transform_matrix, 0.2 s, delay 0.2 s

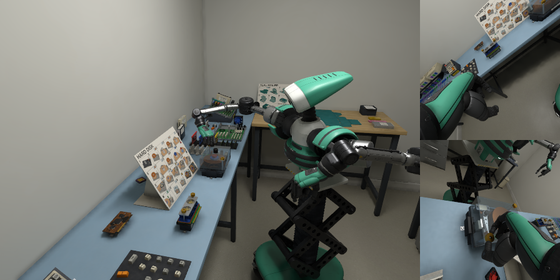R 445 -416 107, -1 -1 -100, -42 91 0, 9, tips 17 28 106, 18 61 108, 7 43 73, -10 40 66, -21 39 59. L 330 403 224, -1 0 -100, -87 50 1, 21, tips 15 -22 125, 15 -72 126, 7 -43 74, -10 -40 66, -21 -39 60. Base. Camera 834 1079 762, -24 -90 -37, -96 26 -2
right matrix: -0.907 -0.420 -0.006 0.445 -0.420 0.907 -0.007 -0.416 0.008 -0.004 -1.000 0.107; gripper: 0.009; thumb: 0.017 0.028 0.106; index: 0.018 0.061 0.108; middle: 0.007 0.043 0.073; ring: -0.010 0.040 0.066; little: -0.021 0.039 0.059
left matrix: -0.501 -0.866 -0.009 0.330 -0.866 0.501 -0.005 0.403 0.009 0.005 -1.000 0.224; gripper: 0.021; thumb: 0.015 -0.022 0.125; index: 0.015 -0.072 0.126; middle: 0.007 -0.043 0.074; ring: -0.010 -0.040 0.066; little: -0.021 -0.039 0.060
base: 0.000 0.000 0.000

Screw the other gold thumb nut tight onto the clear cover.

right matrix: -0.984 -0.179 -0.007 0.445 -0.179 0.984 -0.005 -0.417 0.008 -0.003 -1.000 0.107; gripper: 0.000; thumb: 0.017 0.035 0.104; index: 0.019 0.054 0.104; middle: 0.007 0.043 0.068; ring: -0.010 0.040 0.061; little: -0.020 0.040 0.054
left matrix: -0.501 -0.866 -0.009 0.330 -0.866 0.501 -0.005 0.403 0.008 0.005 -1.000 0.224; little: -0.021 -0.039 0.059
